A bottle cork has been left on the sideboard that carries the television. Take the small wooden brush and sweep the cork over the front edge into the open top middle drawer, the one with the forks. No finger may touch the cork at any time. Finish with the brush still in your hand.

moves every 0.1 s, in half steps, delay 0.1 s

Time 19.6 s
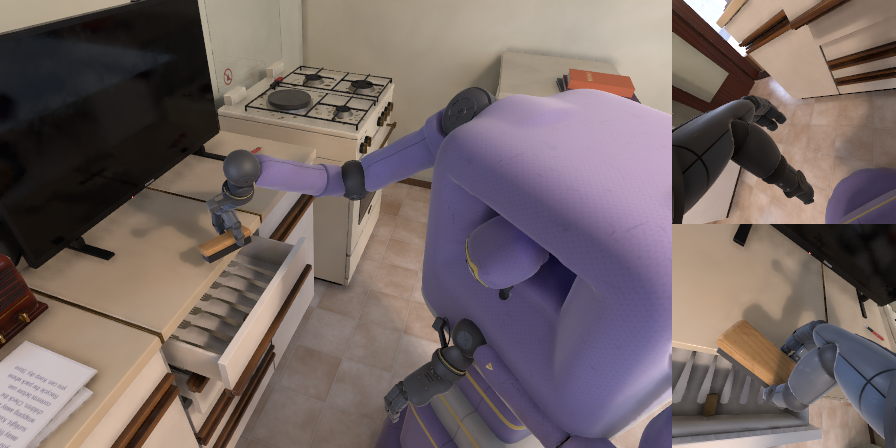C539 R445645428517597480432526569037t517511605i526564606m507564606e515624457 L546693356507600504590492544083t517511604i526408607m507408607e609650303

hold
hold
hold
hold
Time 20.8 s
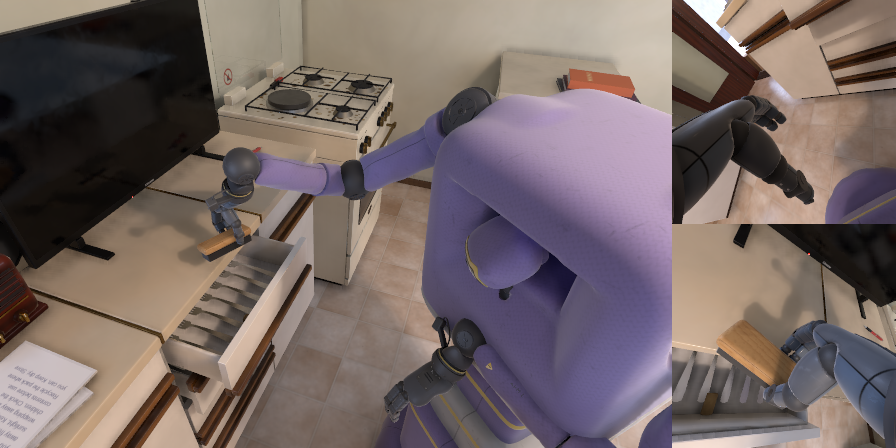C539 R445645428517596480432526569037t517511605i526564606m507564606e515624457 L546693356507600504590492544083t517511604i526408607m507408607e609650303

hold
hold
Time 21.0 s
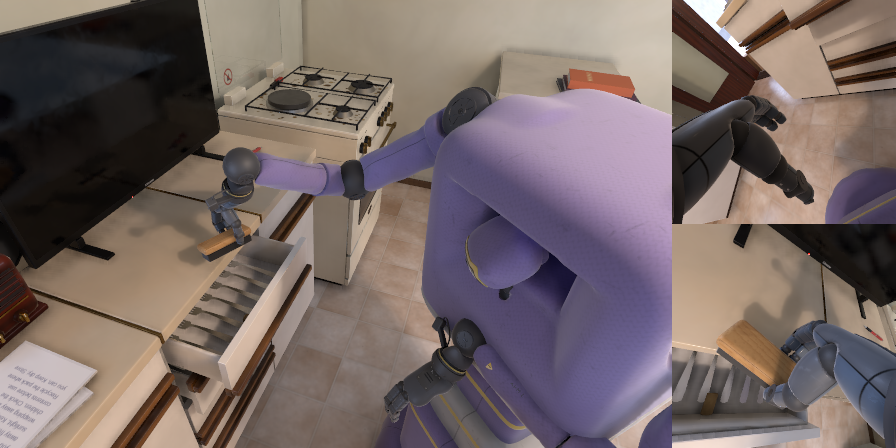C539 R445645428517596480432526569037t517511605i526564606m507564606e515624457 L546693356507600503590492544083t517511604i526408607m507408607e609650303

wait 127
Rt504533491
done
